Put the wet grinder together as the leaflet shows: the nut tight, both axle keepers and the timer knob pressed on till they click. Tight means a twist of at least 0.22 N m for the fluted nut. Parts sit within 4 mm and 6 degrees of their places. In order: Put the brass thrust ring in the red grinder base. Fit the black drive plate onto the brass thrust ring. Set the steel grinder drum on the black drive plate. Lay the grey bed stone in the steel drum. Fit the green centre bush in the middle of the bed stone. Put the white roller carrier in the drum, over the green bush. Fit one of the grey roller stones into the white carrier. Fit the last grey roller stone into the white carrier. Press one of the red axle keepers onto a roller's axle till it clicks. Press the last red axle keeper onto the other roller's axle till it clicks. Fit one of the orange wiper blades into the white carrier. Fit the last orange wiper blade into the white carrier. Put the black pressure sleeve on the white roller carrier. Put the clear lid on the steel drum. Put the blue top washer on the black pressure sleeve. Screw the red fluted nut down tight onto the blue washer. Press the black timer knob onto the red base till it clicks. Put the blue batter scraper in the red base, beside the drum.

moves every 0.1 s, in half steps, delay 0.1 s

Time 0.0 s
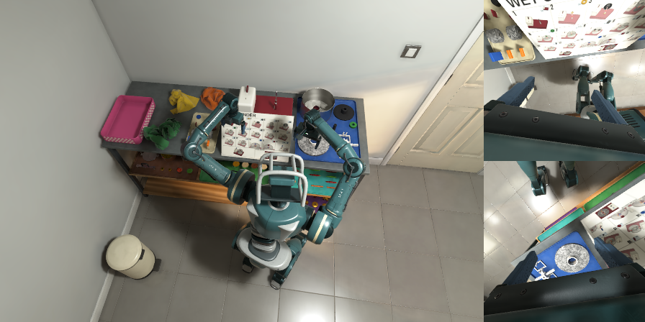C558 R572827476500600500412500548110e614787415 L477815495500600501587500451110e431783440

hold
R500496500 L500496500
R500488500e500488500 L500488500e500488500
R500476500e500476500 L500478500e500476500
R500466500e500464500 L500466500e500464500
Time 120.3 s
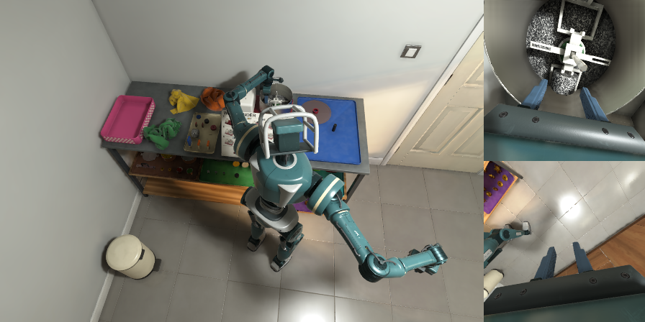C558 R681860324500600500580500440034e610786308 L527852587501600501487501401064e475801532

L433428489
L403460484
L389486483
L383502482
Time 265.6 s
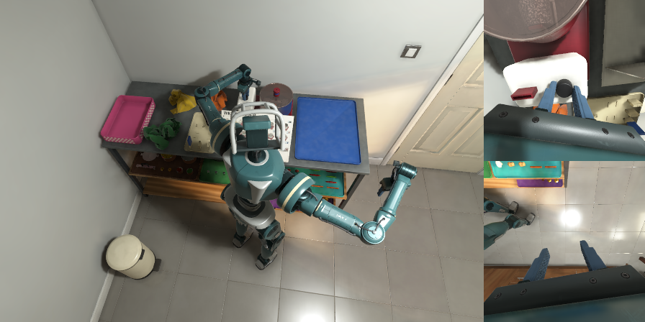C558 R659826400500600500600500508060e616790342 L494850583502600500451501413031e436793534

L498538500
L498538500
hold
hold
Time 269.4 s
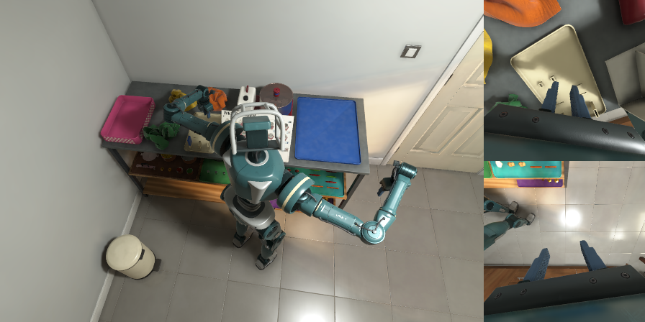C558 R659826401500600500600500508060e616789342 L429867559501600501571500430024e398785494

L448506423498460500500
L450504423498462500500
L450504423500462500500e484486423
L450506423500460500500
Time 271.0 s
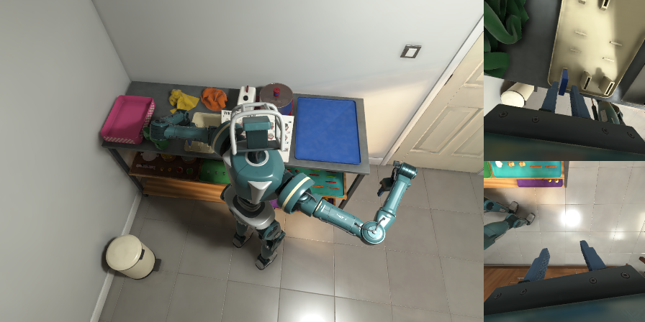C558 R659826400500600500600500508060e616789342 L404873524500600500599500488024e394774465

L500524500e497512510
L500508500
hold
L500500500500500500476
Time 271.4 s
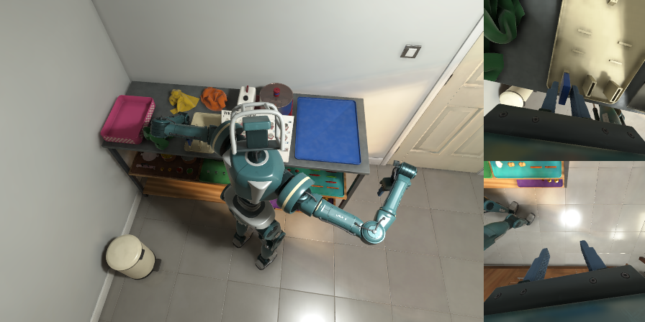C558 R659826401500600500600500508060e616789342 L404879524500600500599500488024e393775468

hold
L500500500
hold
hold
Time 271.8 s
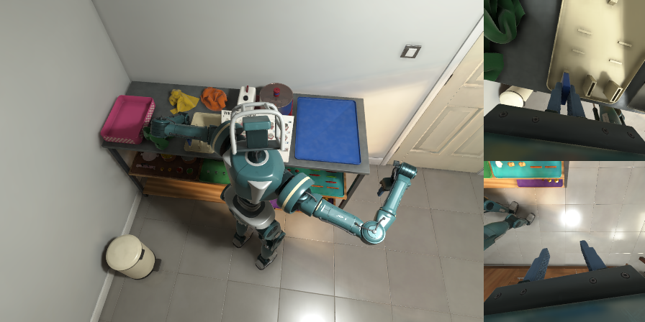C558 R659826401500600500600500508060e616789342 L404879524500600500599500488012e393775468

hold
L500478500
L504456504
L517446519
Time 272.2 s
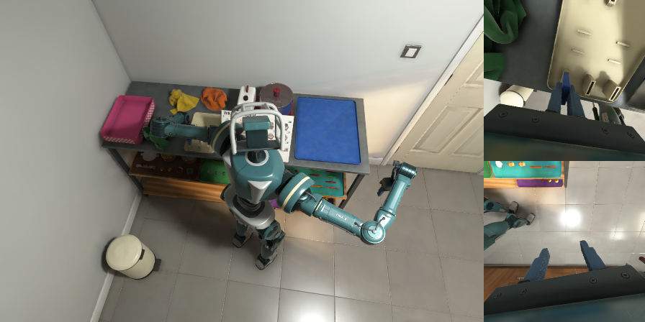C558 R659826401500600500600500508060e616789342 L404876524500600500599500488011e393774467

L534450540
L553454561
L562456573500502500500e503506552
L568456580e505512560
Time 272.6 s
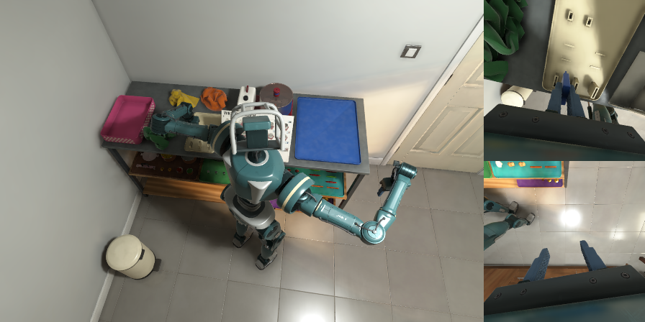C558 R659826401500600500600500508060e616789342 L413864535499600499599500487011e395771473

L568454580e509516567
L570454580
L568456580
L568458580
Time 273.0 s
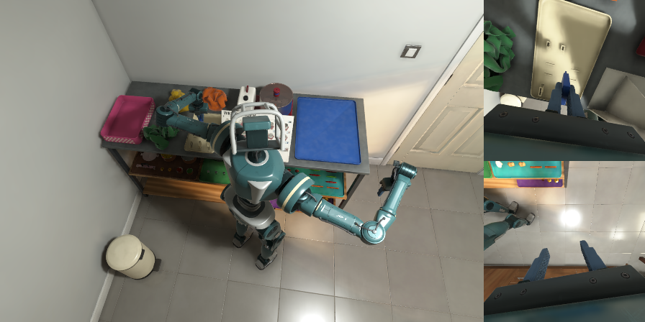C558 R659826401500600500600500508060e616789342 L426856549500600499599500487011e396774484

L568456578
L572456576
L574458574502502500500
L578462572
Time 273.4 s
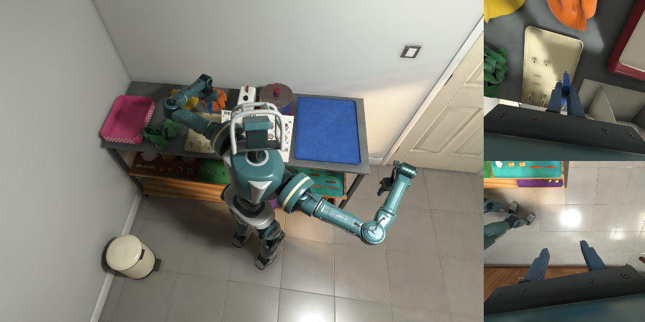C558 R659826401500600500600500508060e616789342 L442846567500600499599500487011e404780504

L582464570
L585466565500500500500
L587466563
L593468559
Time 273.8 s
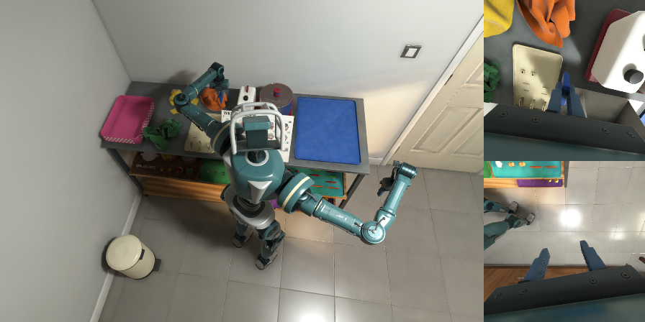C558 R659826401500600500600500508060e616789342 L460838581500600499599500486011e416789520

L595472557
L595474555502502500500e597524565
L595472555e603510557
L595470555
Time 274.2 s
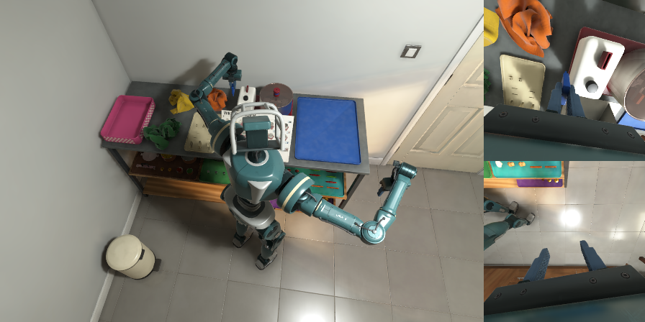C558 R659826401500600500600500508060e616789342 L479832593500600499599500485011e436794534

L589474551
L576478542
L556484533
L529492518
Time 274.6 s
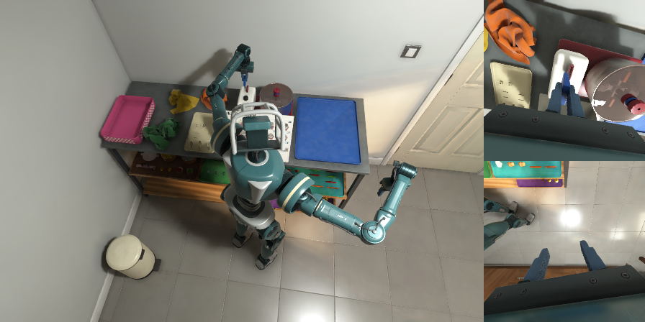C558 R659826401500600500600500508060e616789342 L495827601500600499599500485011e457792540

L508498506
hold
hold
L500512498498502500500
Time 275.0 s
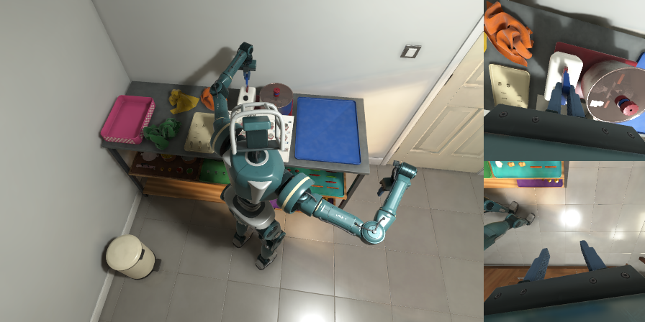C558 R659826401500600500600500508060e616789342 L496827602500600500599500485011e459792541

L500522496
L498526498
L498522500
L500524500
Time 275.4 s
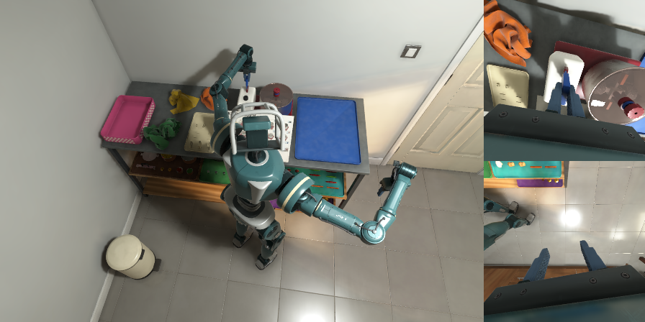C558 R659826401500600500600500508060e616789342 L496831602500600499599500485011e458794540

L500528500
L500528500
L500522500
L500512500
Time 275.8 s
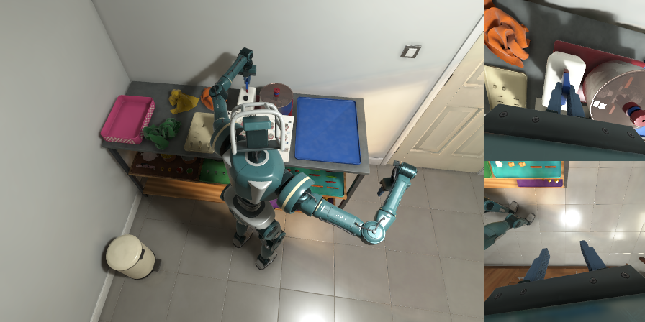C558 R659826401500600500600500508060e616789342 L497837602500600499599500485011e457796540

hold
hold
L500504500500500500510
hold
hold
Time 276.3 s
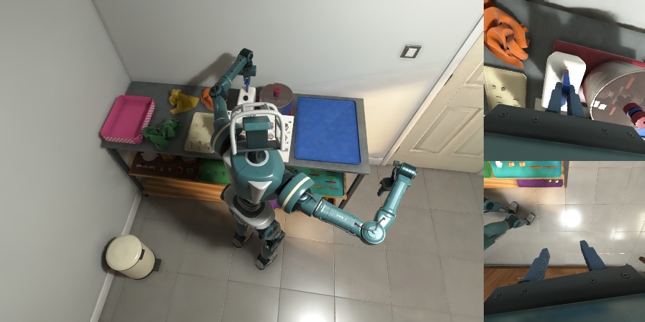C558 R659826400500600500600500508060e616789342 L496837602500600499599500485016e457797540

L500500500
L500496500
L500474500
L498450500
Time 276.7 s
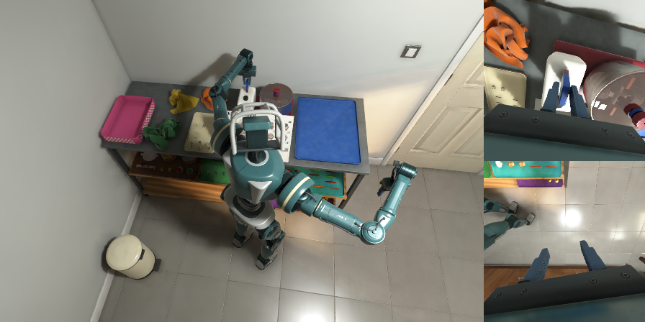C558 R659826400500600500600500508060e616789342 L496837602500600499599500485021e457796540

L482438493
L461438484
L429454472
L408472463498500500529
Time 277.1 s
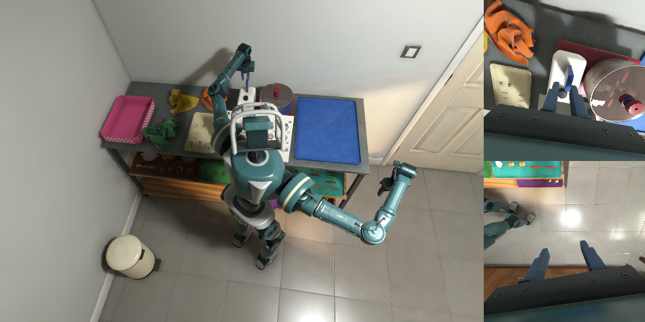C558 R659826400500600500600500508060e616789342 L491824600500600500599500485021e450793539

L394482458e396490465
L398484459e404486459
L416488464
L441492473
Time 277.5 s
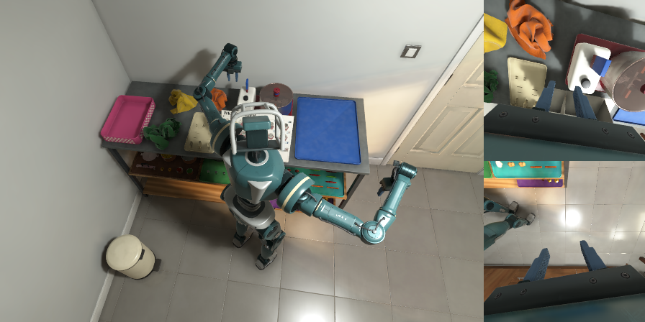C558 R659826400500600500600500508060e616789342 L470820591500600499599500485045e431791531

L469496486
L488498495
hold
hold
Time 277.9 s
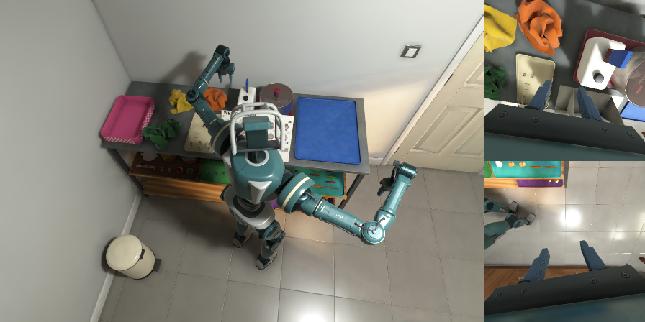C558 R659826400500600500600500508060e616789342 L464820589500600499599500484050e427790529

hold
hold
hold
hold
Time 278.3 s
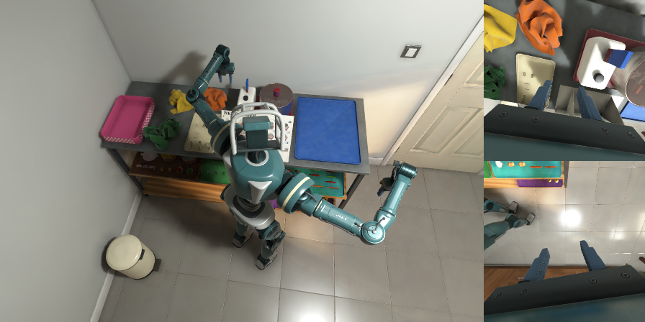C558 R659826401500600500600500508060e616789342 L464820589500600499599500484050e427790529

hold
hold
hold
hold
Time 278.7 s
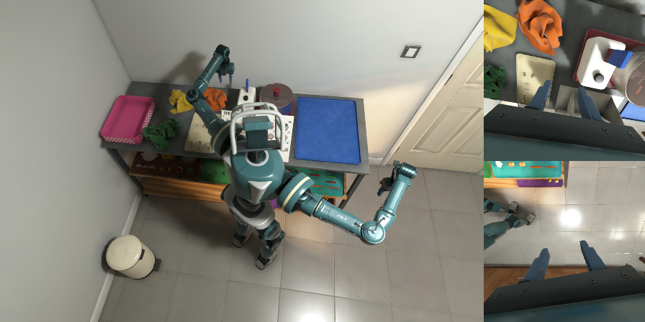C558 R659826401500600500600500508060e616789342 L464820589500600499599500484050e428790529

done
